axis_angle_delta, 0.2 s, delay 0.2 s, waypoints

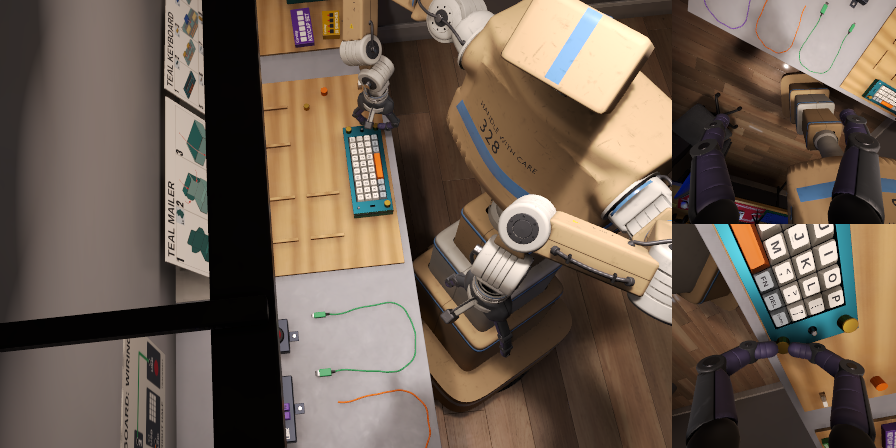R 113 -419 47, -1 -1 -100, 63 -78 0, 10, tips 0 -14 130, 0 12 131. L 353 207 472, 0 0 -100, 0 -100 0, 126, tips 0 75 146, 0 -74 147. Base. Camera 721 395 1633, -21 -37 -91, -83 56 -3

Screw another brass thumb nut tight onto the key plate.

right position: 0.0 0.0 0.0; rotation: 0.02 0.00 1.00 28.3; gripper: 2.0; thumb: 0.0 -0.5 0.0; index: 0.0 0.5 0.0
left position: 0.0 0.0 0.0; rotation: -0.75 -0.66 0.03 0.1
base: 0.0 0.0 0.0
